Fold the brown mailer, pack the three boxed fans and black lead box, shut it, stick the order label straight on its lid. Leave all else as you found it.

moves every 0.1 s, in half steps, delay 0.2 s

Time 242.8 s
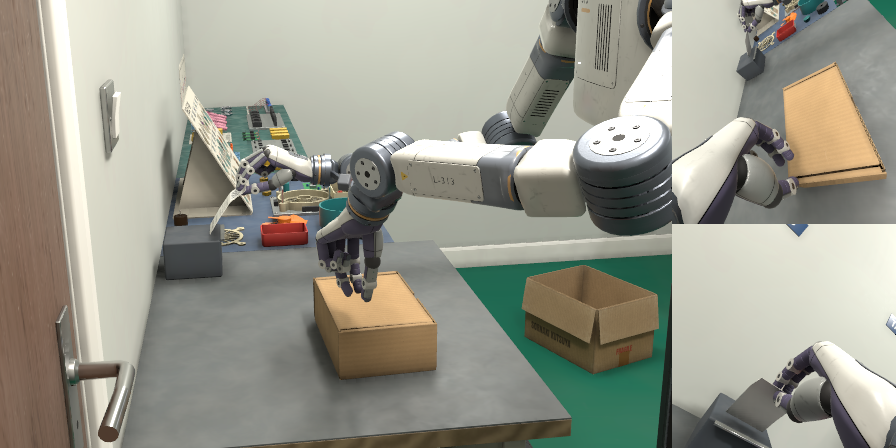C516 R456599668417555489446416493000t515542623i523553625m506553624r490541556l478542551e591589686 L506609548503600495550495414021t515471625i523436625m506435626r490460566l478461560e574550472

R593492395498498508500
R591494394498498508500
R589496394498498506500
R587496394498498506500
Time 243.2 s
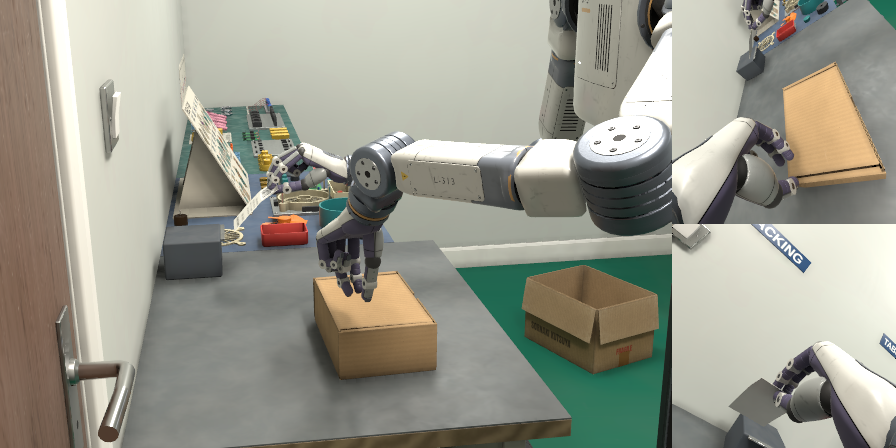C516 R476596645414550488451413493000t515542623i523553625m506553624r490543556l478542551e610598667 L506609548503600495550495414021t515471625i523436625m506435626r490460566l478461560e574550472

R581498392498498506500
R571502396500498506500
R563506398500498504500
R557508400500498504500e545488455
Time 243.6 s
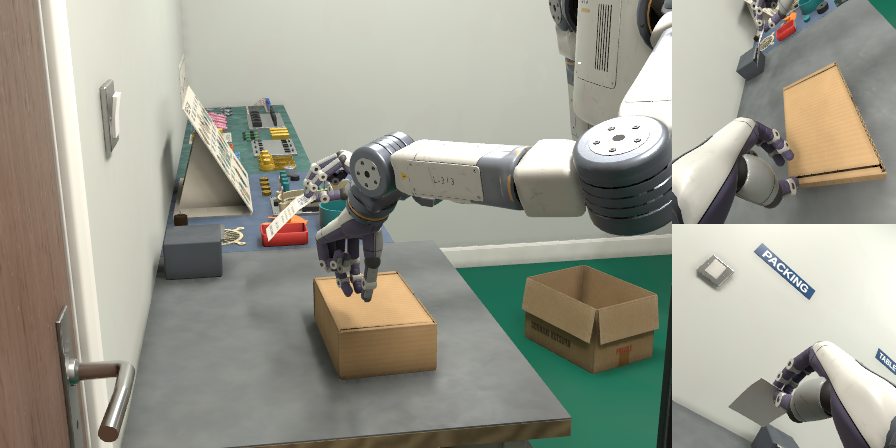C516 R491595626413547487454412493000t515542623i523553625m506553624r490543556l478542551e626598650 L506609548503600495550495414021t515471625i523436625m506435626r490460566l478461560e574550472

R557508398498498504500e537488469
R557510400498498504500e531490481
R557510400500498504500e522492487
R557508398500500504500e512494494
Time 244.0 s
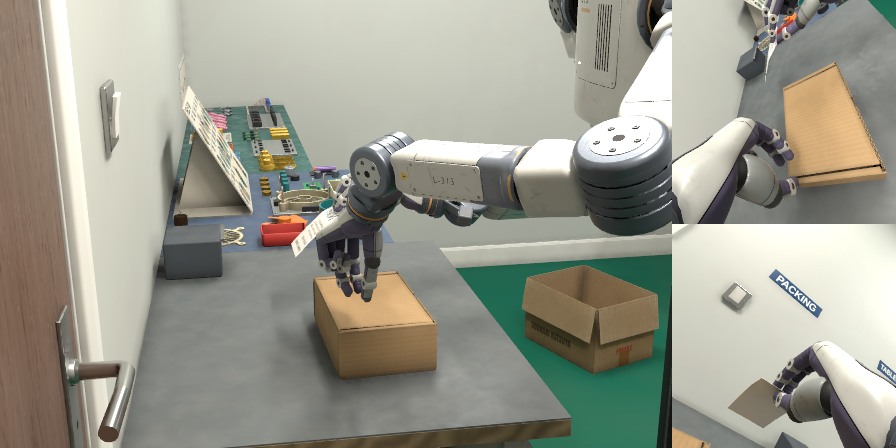C516 R503597605411544486456410494000t515542623i523553625m506553624r490543556l478542551e634595642 L506609548503600495550495414021t515471625i523436625m506435626r490460566l478461560e574550472

R557508398500500504500e502498498
R555508399e490504502
R544506421500498502500e486506502
R523504461
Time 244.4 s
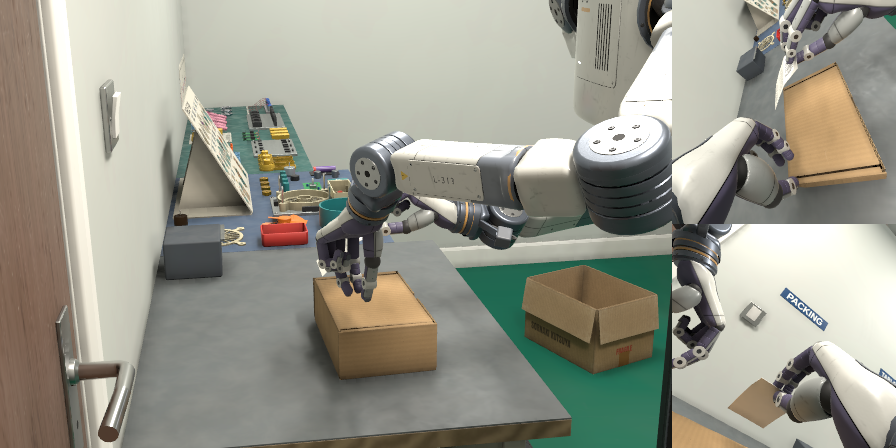C516 R517598582410542487459409494000t515542623i523553625m506553624r490543556l478542551e635595641 L506609548503600495550495414021t515471625i523436625m506435626r490460566l478461560e574550472

R506502490
hold
hold
R494526498498496500500e471512527
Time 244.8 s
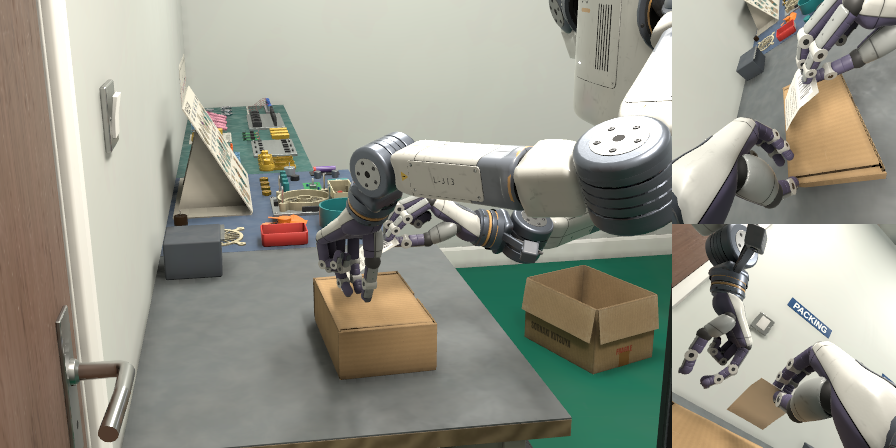C516 R520599577410541486459409493000t515542623i523553625m506553624r490543556l478542551e634595641 L506609548503600495550495414021t515471625i523436625m506435626r490460566l478461560e574550472

R490550496498492500500e451516541
R494556500e461512535
R506544502e484504518 L500502508
R516536502e496502512 L507504534
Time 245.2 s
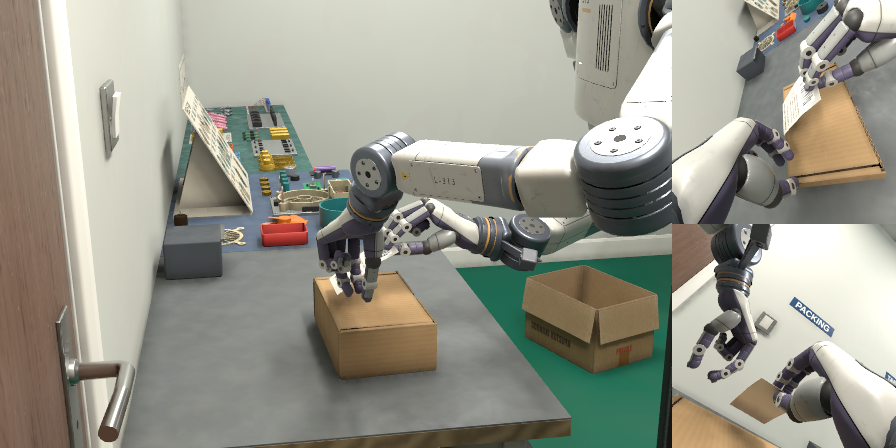C516 R519606576410541482460409493000t515542623i523553625m506553624r490543556l478542551e628597646 L506609548503600495550495414021t515471625i523436625m506435626r490460566l478461560e574550472

R518534500t500507497e498500512 L516506566
R516534502e496500510 L520516589
R512534504e494500508 L519526593
R508532502e494502506 L516536578
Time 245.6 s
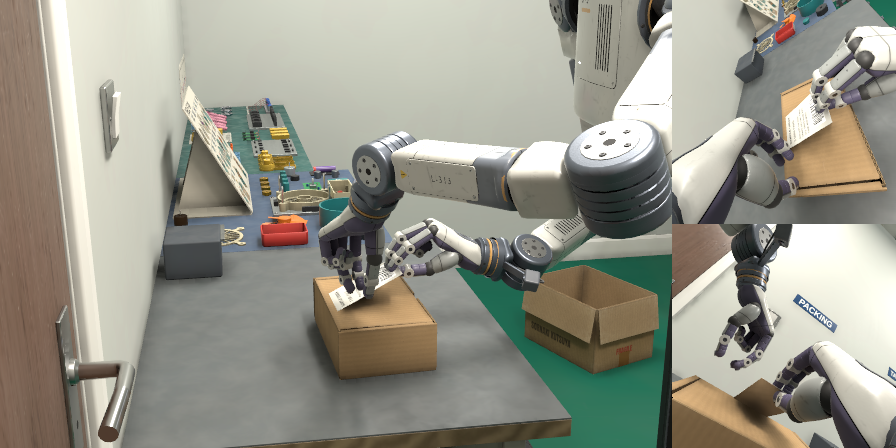C516 R521613576410541482460409493000t515542623i523553625m506553624r490543556l478542551e627598649 L508609557503600495550495414021t515471625i523436625m506435626r490460566l478461560e570554477

R506526500 L513540552
R504514500 L507542526500500500500
L504536508
L502522500
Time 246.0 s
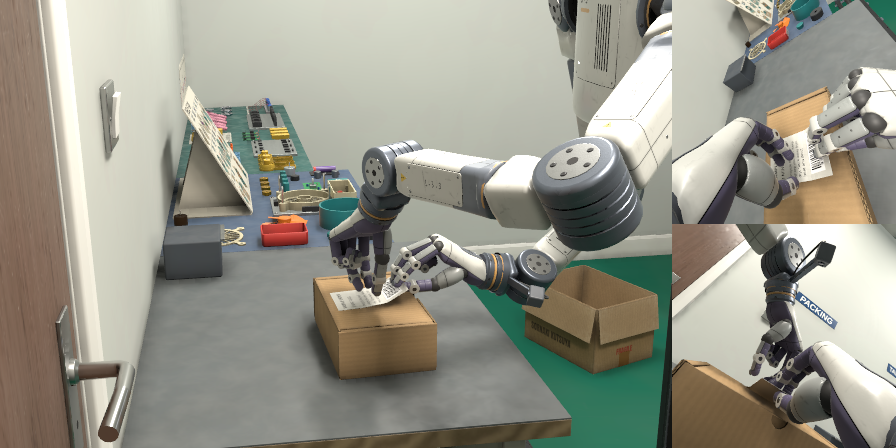C516 R523619577410541482460409493000t514542623i523553625m506553624r490543556l478542551e625598650 L511618571503600495550494414021t515471625i523436625m506435626r490460566l478461560e567560485

L500512496
L492512494i501497501m501498501
R500500498 L480512491
L470510489i501495501m501497501
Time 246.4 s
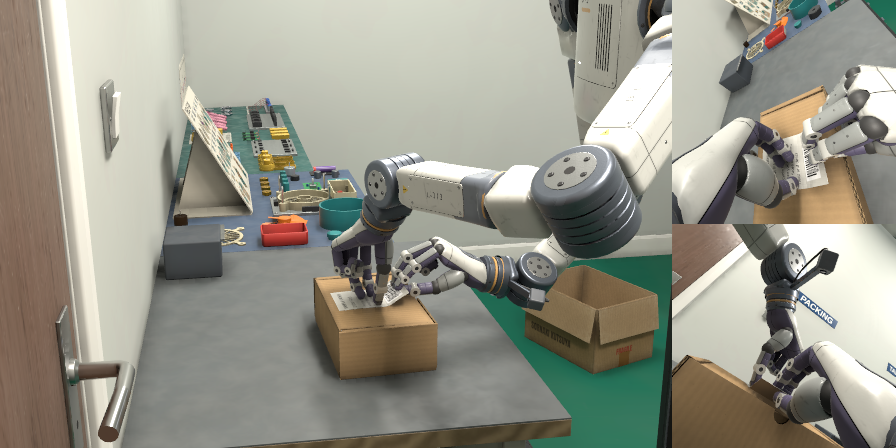C516 R523619577410541482460409493000t514541623i523553625m506553624r490543556l478542551e625598650 L511619572502600496550495413018t515471625i523438625m506437625r490460566l478461560e567561485

L468510489m500496502
L468510489i500494502m500496501
L470510489i500493502
L480510491m500496501e492494504
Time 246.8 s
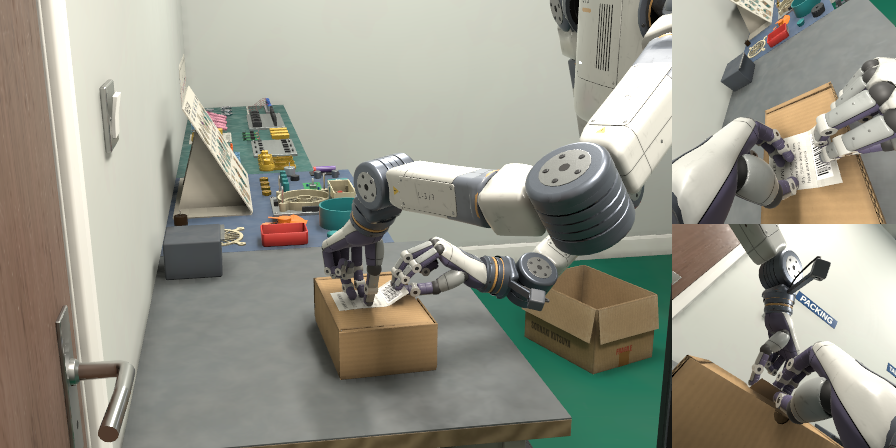C516 R523619577410541483460409493000t514541623i523553625m506553624r490543556l478542551e625598649 L505620571503600496550495413019t515471625i524438624m507436625r490460566l478461560e565560487

Li500493502
L496510494i500492502
Lm500498501
hold
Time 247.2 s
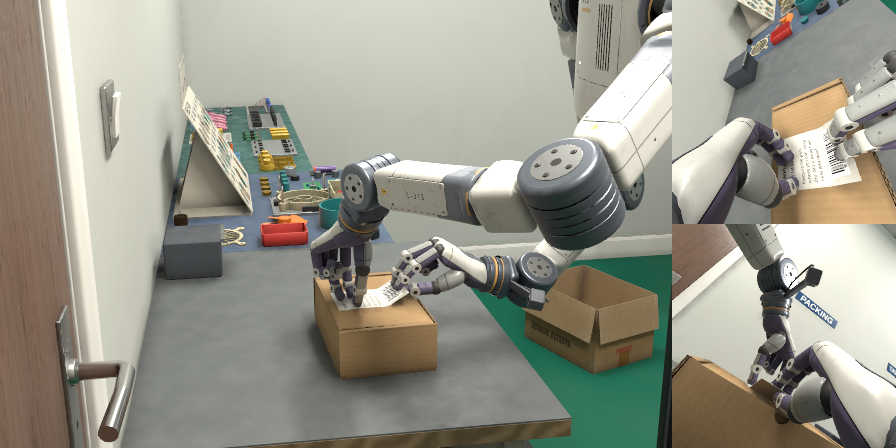C516 R523619577410541483460409493000t514541623i523553625m506553624r490543556l478542551e625598649 L503619571503600496550495413020t515471625i523437625m507434625r490460566l478461560e563559488

R500498500t500504499i500498499m500498499 L498512494i501493502m500499501
R500496500t500499500i500499500m500499500 L498516494i501493502m500500501
R500494500t500498500i500502500m500502500 L500518494
R500494500t500496500i500505500m500505500 L500520494
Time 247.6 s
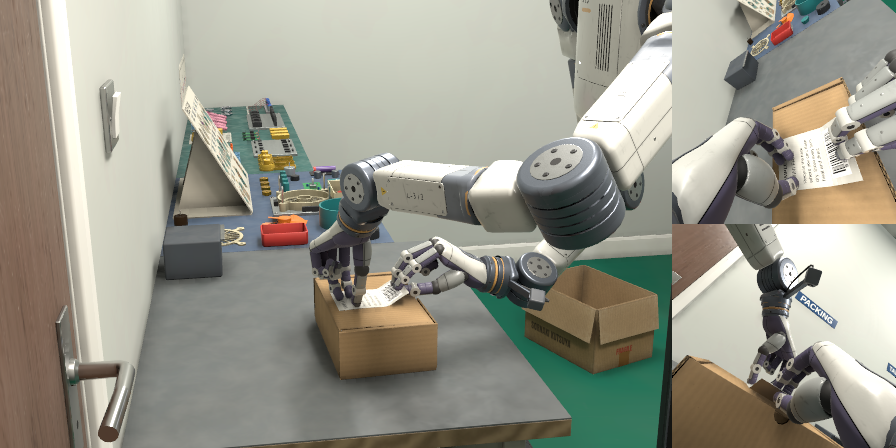C516 R523619577410541482460409493000t514540624i523553625m506553624r490543556l478542551e625598650 L503619571502600496550496413022t515471625i524435625m507434626r490460566l478461560e563559488

R500494500t500501499i500502500m500502500 L500522494m499500500
R500494500t500500499i500503500m500503500 L502524494m499500500
R508494502t501495499i500507500m500506500r500499502l501499502 L502526494
R522496505t501494500m500507501r500498506l500499503
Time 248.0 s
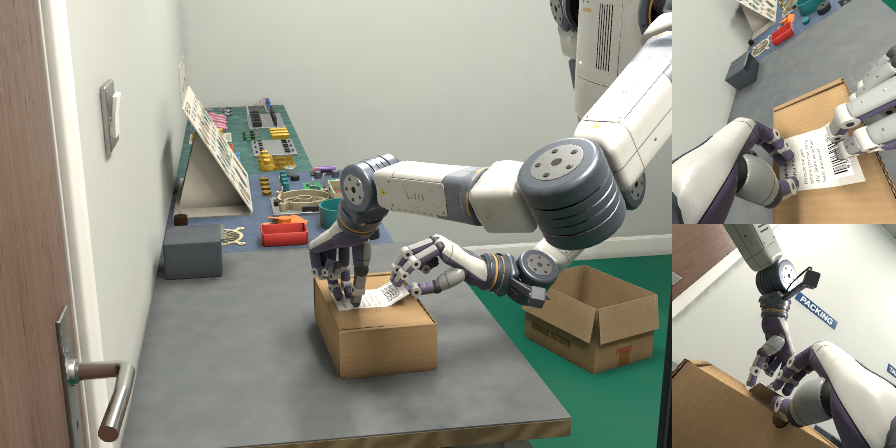C516 R523617577410541482460409493006t514535624i523556625m506556624r490543556l478542551e626598649 L503619571502600497550496413020t515471625i524436625m506435625r490460566l478461560e563559488

R534496505t501495499i501506501m500506501l500499503 L502524492
R546496505i501503501r500499503l501498506 Li500491503
R554500507502500496500r500500502 Li500490503m501499501
R554512507502500492500t500500499r500500502 Li500489503
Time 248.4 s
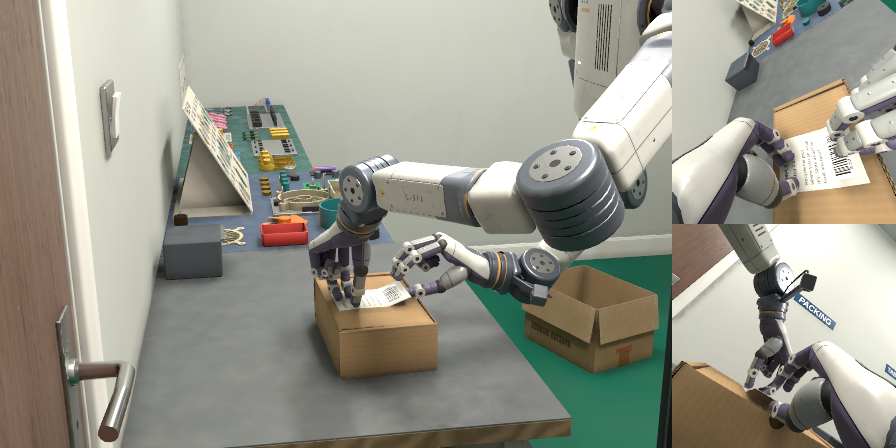C516 R527617578410540483460408493021t515527625i524564625m506564625r490541561l478540555e629597651 L503620571503600497549496413020t516472625i524438625m506436625r490460566l478461560e563560488

R552524507502500486500 Li500487502
R536534507502502484500t500501501r500500502l500500501
R522532507504500486500r500500502 Li501488502
R508518502502500492500
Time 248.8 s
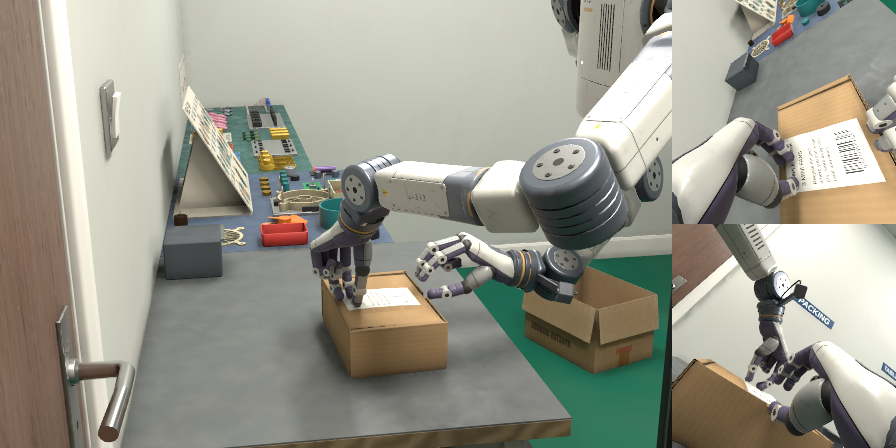C516 R536620579413546483455411492022t515528624i524564626m506564625r490541563l479539559e637594653 L503620571502600497550497413021t515471625i523437625m506434626r490460566l478461560e563560488

R498506502r500500502 Li501489502
R496502500r500499501
hold
Lm500500499
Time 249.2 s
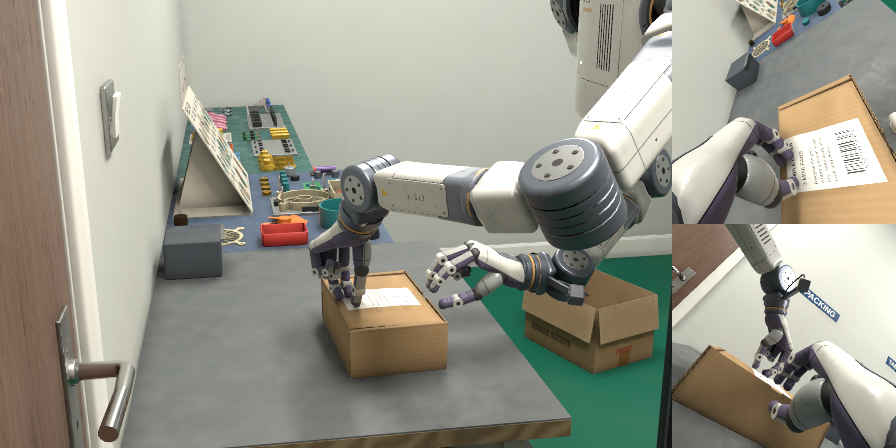C516 R539623580415550484451413491020t515529625i524564626m506564625r490540566l479539560e639594653 L503619571502600497550497413022t515471625i524433625m507435626r490460566l478461560e563560488

Li501492502
R494502500 Li501493502
hold
R494502500 Li501494502
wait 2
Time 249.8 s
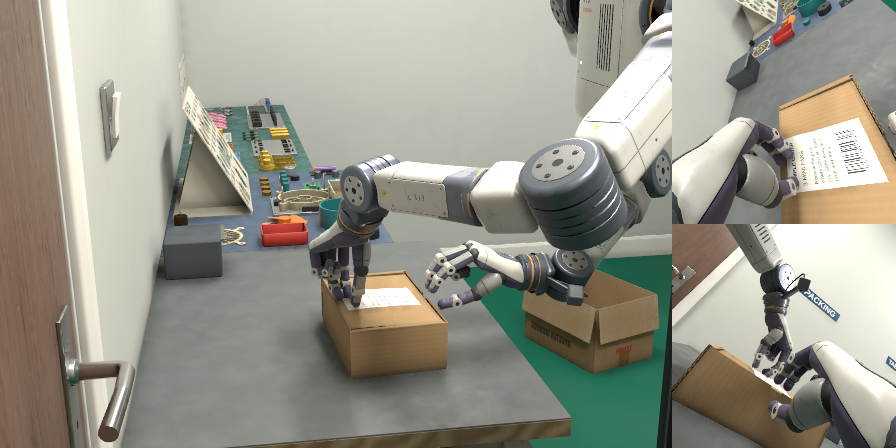C516 R538623580415550484451413491020t515529625i524564626m506564625r490540566l479539560e638594653 L503619571502600498550497413022t515471625i524434626m507435625r490460566l478461560e563560488

R504508502500500498500 L502524492i501494501
R510514502500500496500 L502522492
R498526500502498494500 L502518492i501495501
R482534498502498492500 L506514492
R480526497 L522512497
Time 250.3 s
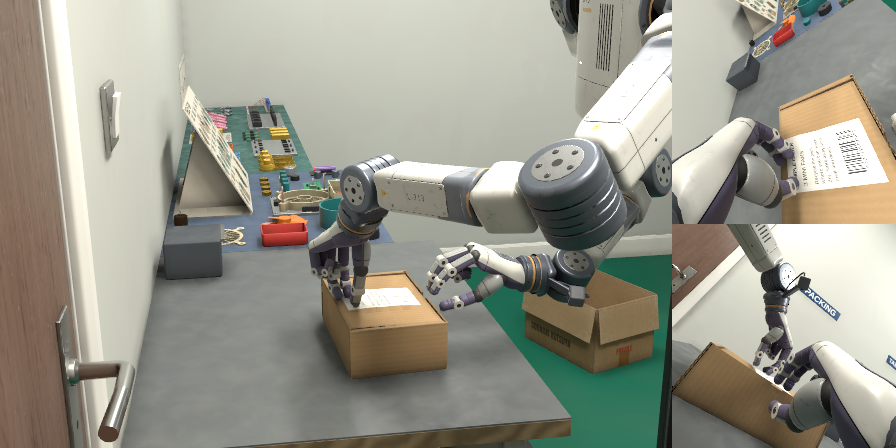C516 R540625580416551484449414491020t515529625i524564626m506564625r490540566l479539560e639594653 L502619571502600497550497413022t515471625i524433626m507435625r490460566l478461560e563560488

R492510498500500496500e492502498 L540514501i500498501
Ri500503501m501502501e496502502 L552514505
L554514507i500501500
Ri500503501m501502501 L554516505i501501500
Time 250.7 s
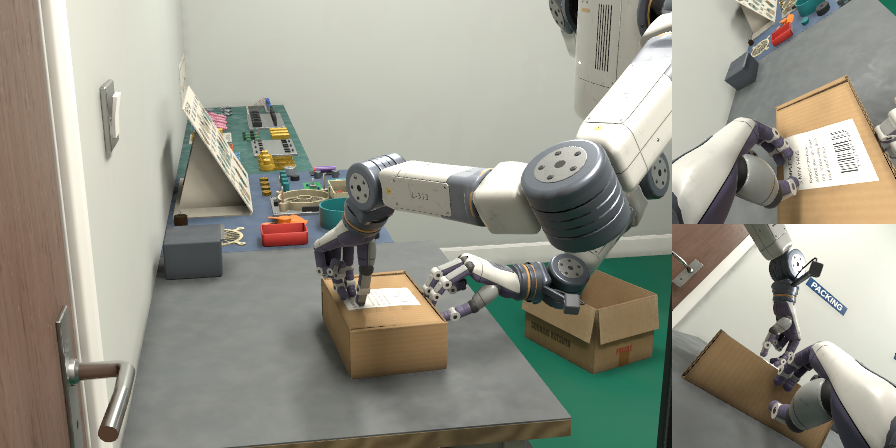C516 R538629580418554484447416490019t515529625i524562625m506563625r490540566l479539560e637594652 L507619571502600497550496414023t515471625i524431626m507435625r490460566l478461560e566560486

Ri501504501 L554516505i501501500
Ri501504500m500503501 L554514505i501501500
Ri501504500 L550510505498500498500i501502500
L544510503
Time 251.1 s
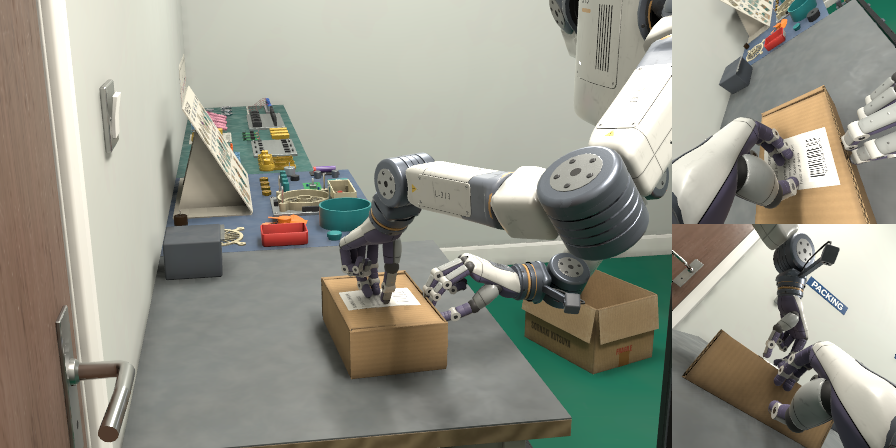C516 R538629580418555484446416490020t515529625i523563625m507563625r490540566l479539560e637595652 L517620573502600496550496414022t515471625i523434626m507435625r490460566l478461560e570562483

Ri500504501m500503501 L538508503
R502494502 L532498503
R508484504t500499500i500505501m500505501 L524482497t500501500i501498500m500499501
R515468518500496498500 L511456480i500498500
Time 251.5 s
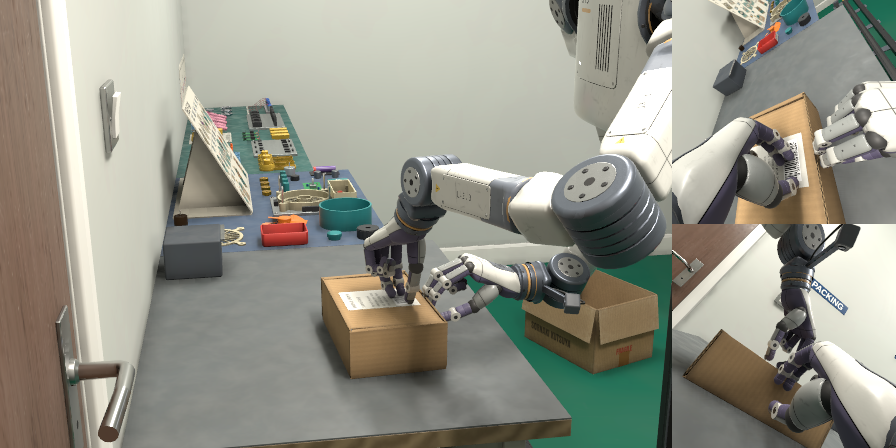C516 R538629580418555484446416490020t515529625i524564625m506564625r490540566l479539560e637594653 L525620574502600496550495414021t515471625i524436626m507435625r490460566l478461560e573563482

R519454539502488496500t500496500i500504500m500504500 L501436460t500504499i499496499m500496500
R506446566504478492500i500501500m500501500 L500440436t500504500e517444446
R488442590504470490500t500494500i500503500m500503500 L500450416t500505500i500496500m500496500
R477442601504466488500 L503458404t500504500i500496500m500496500
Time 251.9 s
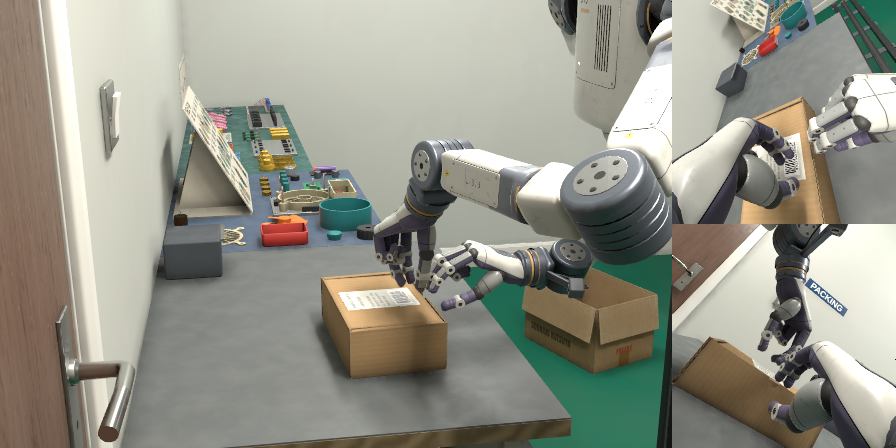C516 R540621587421558479445418484029t515526625i524570626m506570626r490540566l479539560e644590662 L527609567502600495550495414027t515474624i524432625m507432625r490460566l478461560e575556475

R477442603504464488500t500495500i500504500m500504500 L503462400t500506500i500494500m500494500
R477440601504464488500t500496500i500504500m500504500 L503462400
R477444591504466490500 L503464408
R486464558502478494500 L502476442
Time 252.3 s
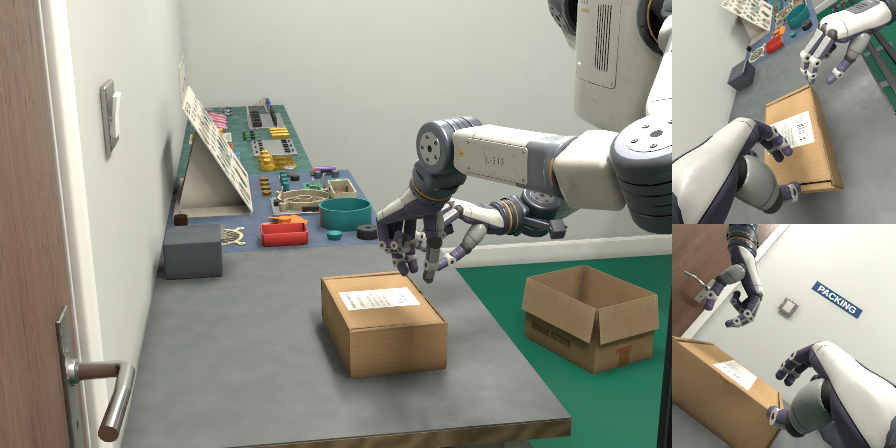C516 R536609608434565462444424467038t515520625i524574626m506573626r490540566l479539560e644582686 L528601546502600495550495414039t515480624i524426625m507426625r490460566l478461560e587544462

L499492478
hold
R500502498
hold
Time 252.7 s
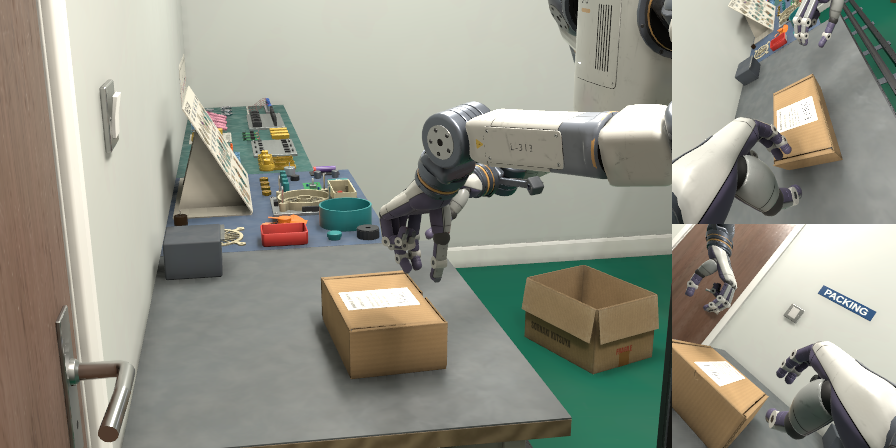C516 R535604615440567456446426461041t515519625i524575626m506575626r490540566l479539560e638576698 L528598539503600495550495414041t515481624i524425625m507425625r490460566l478461560e591540459

hold
hold
R502502502 L500500502
R504502500
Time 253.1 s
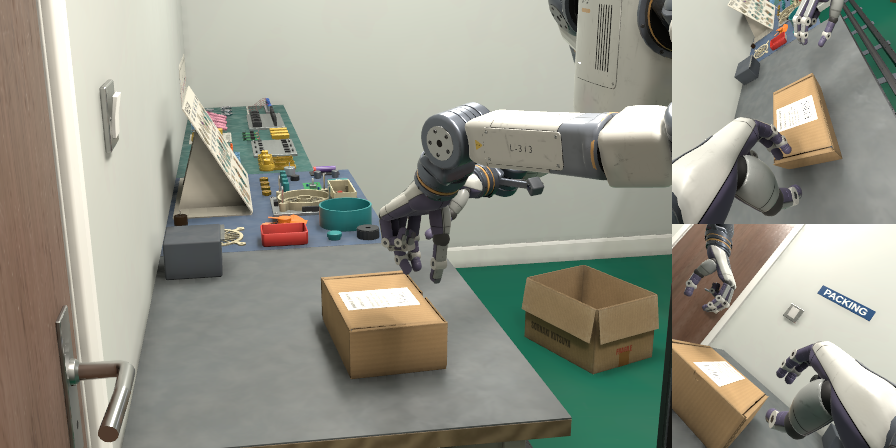C516 R535604615440567457446426461041t515519625i524575626m506575626r490540566l479539560e638576698 L528598539503600495550495414041t515481624i524425625m507425625r490460566l478461560e591540459

hold
hold
hold
hold
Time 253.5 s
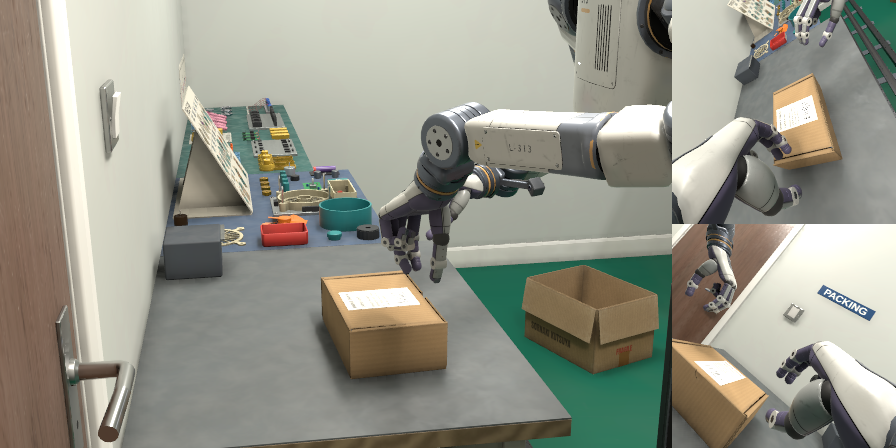C516 R535604615440567457446426461041t515519625i524575626m506575626r490540566l479539560e638576699 L528598539503600495550495414041t515481624i524425625m507425625r490460566l478461560e591540459

hold
hold
hold
hold
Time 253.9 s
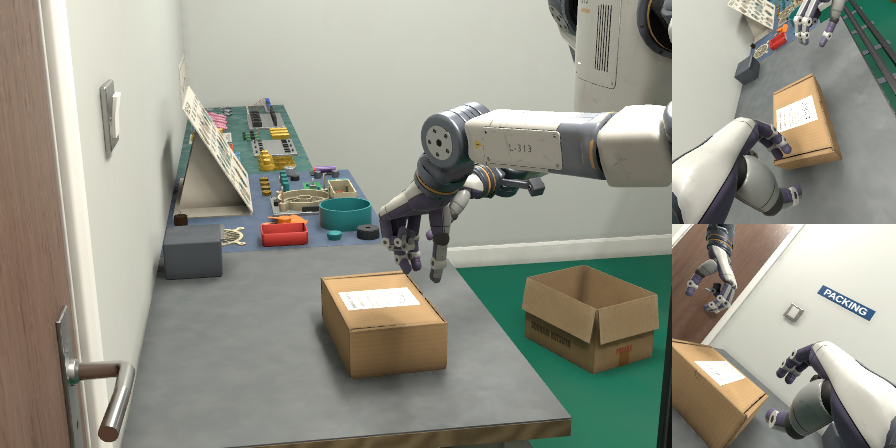C516 R535604615440567457446426461041t515519625i524575626m506575626r490540566l479539560e638576699 L528598539503600495550495414041t515481624i524425625m507425625r490460566l478461560e591540459

hold
hold
hold
hold
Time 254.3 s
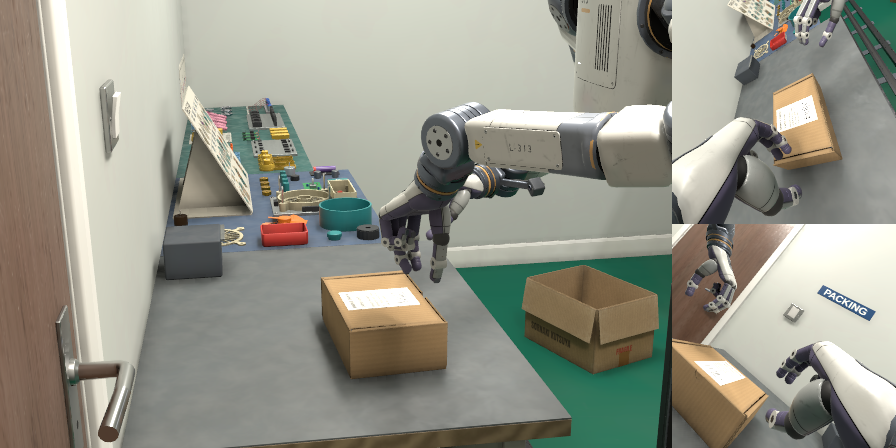C516 R535604615440567457446426461041t515519625i524575626m506575626r490540566l479539560e638576699 L528598539503600495550495414041t515481624i524425625m507425625r490460566l478461560e591540459

done
